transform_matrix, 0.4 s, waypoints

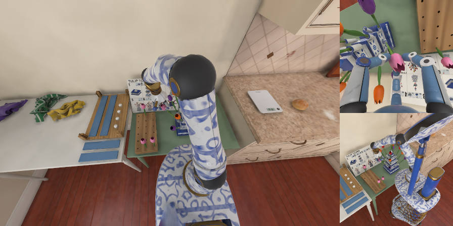R 458 153 289, 3 -22 -98, 69 71 -14, 29, tips 0 -23 146, 19 11 146, -20 11 146. Base. Camera 12 146 866, 57 -4 -82, -7 -100 0
matrix: -0.721 0.692 0.027 0.458 0.671 0.708 -0.219 0.153 -0.171 -0.140 -0.975 0.289; gripper: 0.029; thumb: 0.000 -0.023 0.146; index: 0.019 0.011 0.146; middle: -0.020 0.011 0.146
base: 0.000 0.000 0.000

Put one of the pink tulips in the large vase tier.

matrix: -0.720 0.693 0.034 0.460 0.670 0.707 -0.226 0.146 -0.181 -0.140 -0.974 0.274; gripper: 0.014; thumb: 0.000 -0.016 0.143; index: 0.009 0.005 0.141; middle: -0.010 0.006 0.142
